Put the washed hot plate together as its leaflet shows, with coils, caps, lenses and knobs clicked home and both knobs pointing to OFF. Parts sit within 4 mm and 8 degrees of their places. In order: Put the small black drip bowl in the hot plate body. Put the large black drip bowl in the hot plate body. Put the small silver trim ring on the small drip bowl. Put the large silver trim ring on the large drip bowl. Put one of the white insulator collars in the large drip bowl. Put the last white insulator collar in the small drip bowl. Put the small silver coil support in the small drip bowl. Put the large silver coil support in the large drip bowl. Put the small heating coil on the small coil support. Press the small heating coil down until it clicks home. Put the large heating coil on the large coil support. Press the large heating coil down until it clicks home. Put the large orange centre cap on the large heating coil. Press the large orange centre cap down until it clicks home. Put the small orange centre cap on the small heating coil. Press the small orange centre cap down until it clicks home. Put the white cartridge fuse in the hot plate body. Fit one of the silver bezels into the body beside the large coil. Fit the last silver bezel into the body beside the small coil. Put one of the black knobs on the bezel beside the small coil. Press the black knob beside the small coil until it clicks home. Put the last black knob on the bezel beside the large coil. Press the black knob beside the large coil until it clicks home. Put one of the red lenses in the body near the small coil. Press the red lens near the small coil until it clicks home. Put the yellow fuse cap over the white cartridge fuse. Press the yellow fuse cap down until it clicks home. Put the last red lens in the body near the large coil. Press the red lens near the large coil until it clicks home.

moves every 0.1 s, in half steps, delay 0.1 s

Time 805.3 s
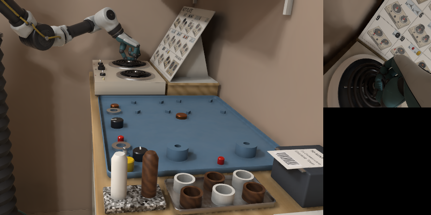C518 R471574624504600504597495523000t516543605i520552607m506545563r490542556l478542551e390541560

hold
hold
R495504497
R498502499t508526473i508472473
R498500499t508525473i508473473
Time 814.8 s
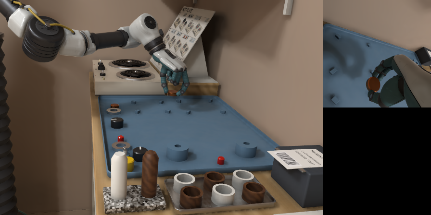C518 R512572522501600500596499472029t516524624i524569625m506568625r490542556l478541551e420535485

R459470607500474500500
R457472607500474500500
R457474605500476500500
R455476606500476500500
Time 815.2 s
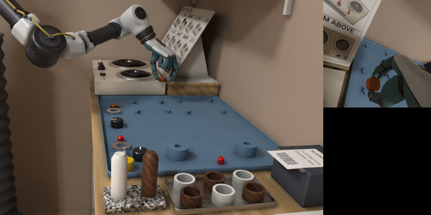C518 R503567543501600500599499489029t516524624i524569625m506568625r490542556l478541551e417542499

R455480606500474500500
R455482606500474500500
R454484604500474500500
R454486604500476500500
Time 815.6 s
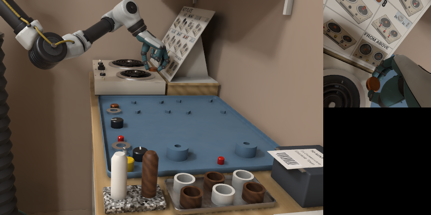C518 R494563565501600500600499507029t516524624i524569625m506568625r490542556l478541551e412547518

R455488606500476500500
R453490606500474500500
R453490606502474499500
R452490603502476499500
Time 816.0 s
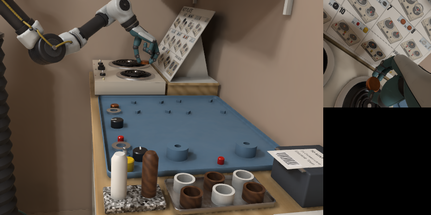C518 R485562586501600499597500524029t516524624i524569625m506568625r490542556l478541551e404548536

R452490605502476499500
R452492605500474500500
R452494605499474498500
R454500598499476498500
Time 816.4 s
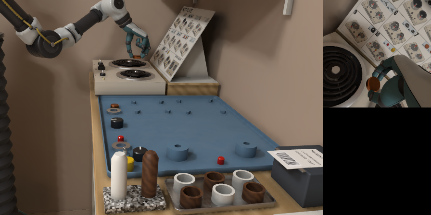C518 R476561607501600500591500541029t516524624i524569625m506568625r490542556l478541551e397544551

R459510586502480499500
R470520558502486499500
R484526531502490499500
R493518510
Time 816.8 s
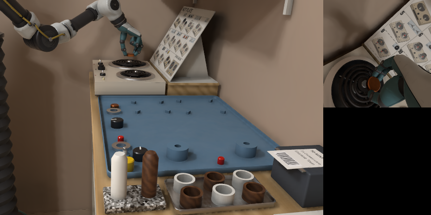C518 R469564622501600500586499552029t516524624i524569625m506568625r490542556l478541551e393542558

hold
hold
hold
R498502501
